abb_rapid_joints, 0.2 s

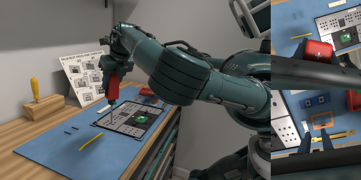R joints 81 49 -81 101 -95 94 -128, 469 -230 70, 1 0 -100, -2 -100 0, 27. L joints 118 54 -100 103 101 -74 19, 514 215 242, 38 -22 -90, -51 -86 0, 42. Torso joints 313. Base. Camera 165 786 458, 38 -86 -33, -91 -42 5
T_ROB_R: MoveAbsJ [81.5,49.3,-80.6,101.4,-95.2,93.8,-127.7], vmax, fine, tool0;
T_ROB_R: g_MoveTo 26.7;
T_ROB_L: MoveAbsJ [118.1,54.4,-100.4,103.0,100.5,-73.9,18.6], vmax, fine, tool0;
T_ROB_L: g_MoveTo 41.8;
Set_torso [313.2];
Set_base [0.0,0.0,0.0];

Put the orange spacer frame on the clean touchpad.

T_ROB_R: MoveAbsJ [80.5,52.1,-80.7,101.4,-95.7,92.9,-130.4], vmax, fine, tool0;
T_ROB_L: MoveAbsJ [118.2,54.4,-100.4,103.0,100.5,-74.0,18.6], vmax, fine, tool0;
T_ROB_L: g_MoveTo 31.9;
